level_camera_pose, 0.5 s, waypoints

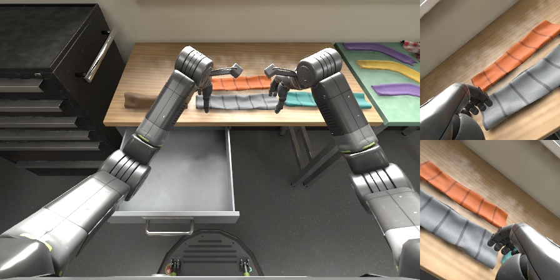R 227 470 473, -6 100 -5, 1 5 100, 70, tips 15 5 124, 21 89 125, 4 89 125, -12 90 122, -28 90 109. L -11 470 476, 5 100 -6, -1 -5 -100, 70, tips 15 -4 125, 21 -89 125, 4 -89 125, -13 -90 122, -27 -92 108. Base. Head 0 52. Camera 1323, 0 83 55, 100 0 0
R557617368494600495501505600070t500500500i500500500m500500500r500500500l500500500 L497617369505600494499495400070t500500500i500500500m500500500r500500500l500500500 B500500500 E500500

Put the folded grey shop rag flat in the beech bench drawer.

R554627373495600495500505600069i500499500r500501500l500502499 L497626374505600494500494400070 B502500500 E499500
